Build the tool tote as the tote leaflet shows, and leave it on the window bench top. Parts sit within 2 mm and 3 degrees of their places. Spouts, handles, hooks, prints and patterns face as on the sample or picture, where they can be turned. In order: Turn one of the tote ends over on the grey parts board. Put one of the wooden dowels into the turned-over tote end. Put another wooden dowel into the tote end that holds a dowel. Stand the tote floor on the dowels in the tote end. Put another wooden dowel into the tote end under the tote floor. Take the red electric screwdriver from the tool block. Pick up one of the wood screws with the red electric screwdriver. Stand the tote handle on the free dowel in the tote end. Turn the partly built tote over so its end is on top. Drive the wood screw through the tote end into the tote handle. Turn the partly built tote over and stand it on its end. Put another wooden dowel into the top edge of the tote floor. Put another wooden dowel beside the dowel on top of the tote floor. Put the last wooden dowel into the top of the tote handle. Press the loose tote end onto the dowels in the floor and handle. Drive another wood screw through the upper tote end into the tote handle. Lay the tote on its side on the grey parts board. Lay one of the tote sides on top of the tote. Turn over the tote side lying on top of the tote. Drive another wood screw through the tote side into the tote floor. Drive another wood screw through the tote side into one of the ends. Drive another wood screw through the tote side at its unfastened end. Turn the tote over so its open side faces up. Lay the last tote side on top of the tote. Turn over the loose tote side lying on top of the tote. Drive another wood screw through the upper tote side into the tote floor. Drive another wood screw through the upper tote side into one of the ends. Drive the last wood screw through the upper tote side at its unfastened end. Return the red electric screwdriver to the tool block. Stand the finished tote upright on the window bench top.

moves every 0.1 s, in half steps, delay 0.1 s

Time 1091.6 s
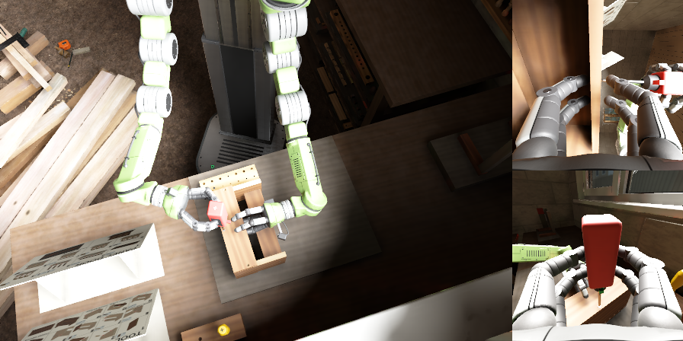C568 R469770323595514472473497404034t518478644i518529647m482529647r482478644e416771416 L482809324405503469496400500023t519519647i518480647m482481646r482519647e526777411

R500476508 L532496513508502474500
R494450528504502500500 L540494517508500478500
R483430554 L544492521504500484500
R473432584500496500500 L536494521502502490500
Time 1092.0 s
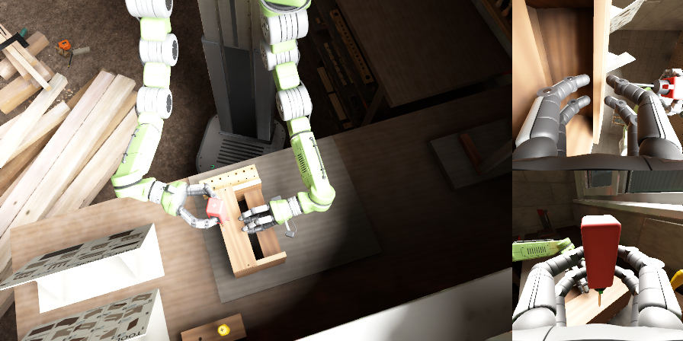C568 R468764325595516472472500404034t518478645i518528647m482529647r482478644e416772417 L489809326407520470481402493023t519519647i518480646m482481646r482519647e527774416

R466442603500490500500 L522496514
R464470607500486500500 L510498506500500498500
R466504603500484498500
R474540590500482498500
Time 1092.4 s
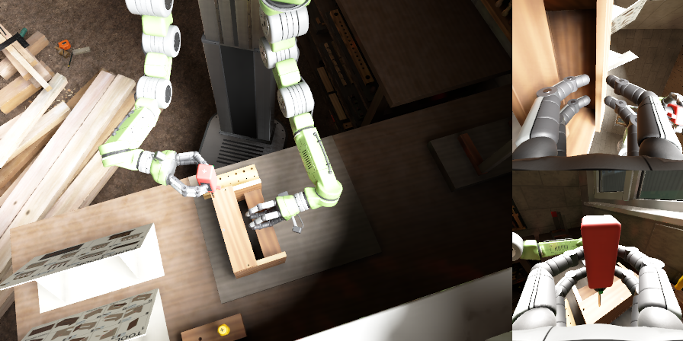C568 R463755344596517477476499403034t518478645i518528647m482529647r482478644e414775428 L494809328407524471477403493023t519519647i518480646m482481646r482519647e528772417

R481566574500484498500
R487576554500488500500t501537480r500548469
R491572540
R494560528498496500500
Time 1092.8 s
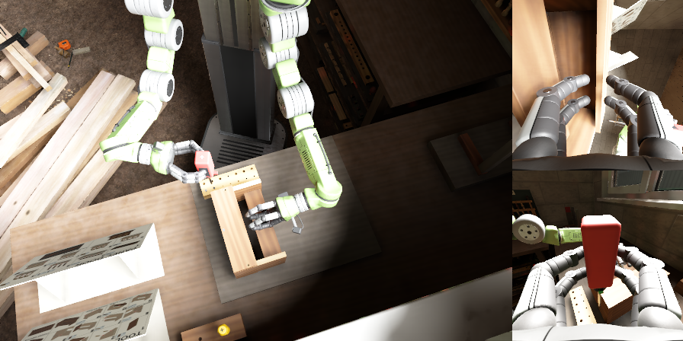C568 R458767359598516486486500401034t518478645i518528647m482529647r482478644e414782439 L494809328407524471477403493023t519519647i518480646m482481646r482519647e528772417

R494550520
R496544516500498500500
R496540516
R496538514
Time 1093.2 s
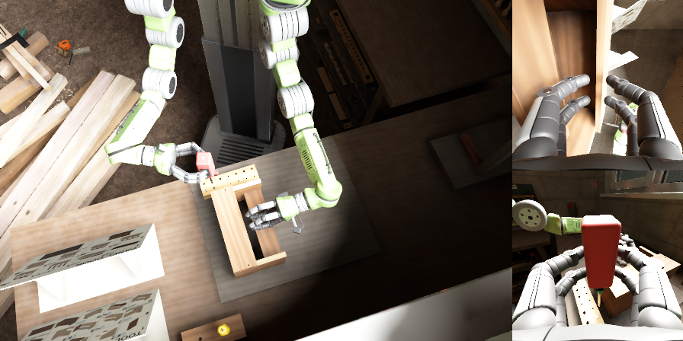C568 R457778363598516487487499401034t519478645i518528647m482528647r482478644e415786444 L494809328407524471477403493023t519519647i518480646m482481646r482519647e528772417

R496534514
R498524510
R498516508
hold
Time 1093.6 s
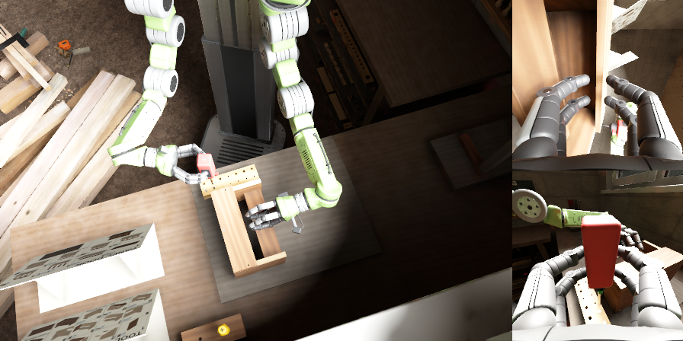C568 R457786366598516488488499401034t519478645i518528647m482528647r482478644e415787447 L494809328407524471477403493023t519519647i518480646m482481646r482519647e528772417

R498502504
hold
hold
Re498488496
hold
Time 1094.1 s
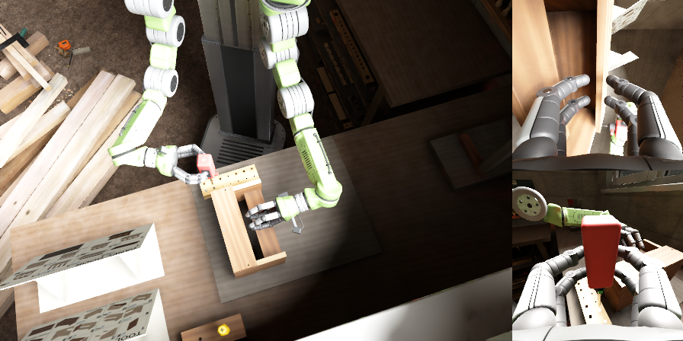C568 R457787366598516488488499401034t519478645i518528647m482528647r482478644e415788448 L494809328407524471477403493023t519519647i518480646m482481646r482519647e528772417

hold
hold
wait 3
L498498506
L498498508
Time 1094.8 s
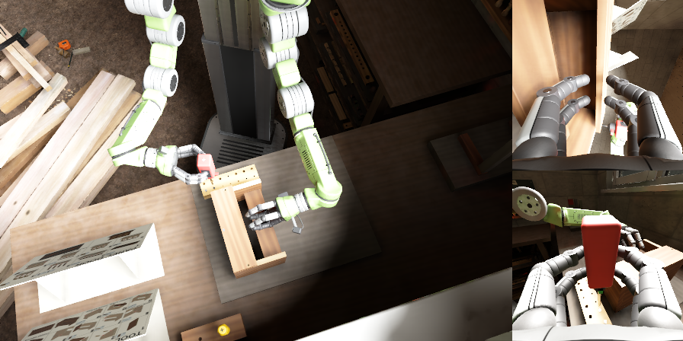C568 R457787366598516488488499401034t519478645i518528647m482528647r482478644e415787448 L494809328407524471477403493023t519519647i518480646m482481646r482519647e528772417

hold
hold
hold
R500502502 L500498502
R500508502
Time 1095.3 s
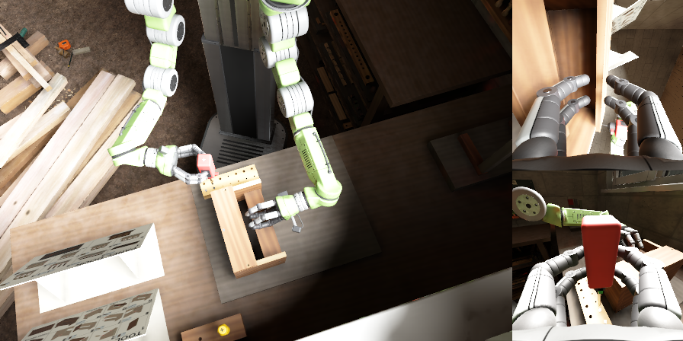C568 R457787366598516488488499401034t519478645i518528647m482528647r482478644e415787448 L493809328407524471477403493023t519519647i518480646m482481646r482519647e528772417

R502514500
R502518500
R500520502
R500518504
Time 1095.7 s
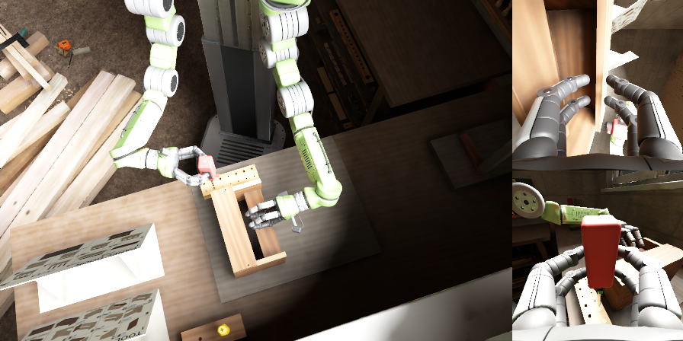C568 R457790366598516488488499401034t519478645i518528647m482528647r482478644e415788448 L494809328407524471477403493023t519519647i518480646m482481646r482519647e528772417

R500514502
R500510502
R500510502
R500510504
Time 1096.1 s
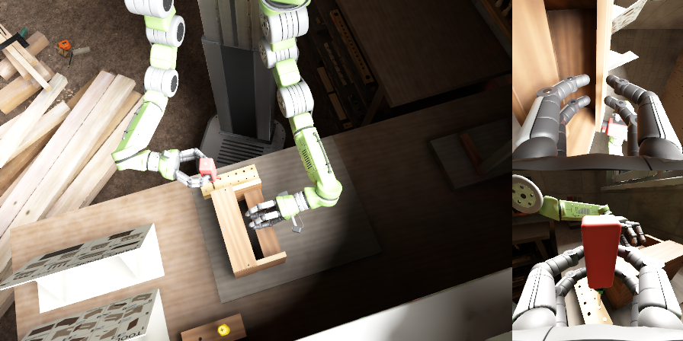C568 R457794366598516488488499401034t519478645i518528647m482528647r482478644e415788448 L493809328407524471477403493023t519519647i518480646m482481646r482519647e528772417

R498510504
hold
R500508502
Ri501445465m501446466r501548468
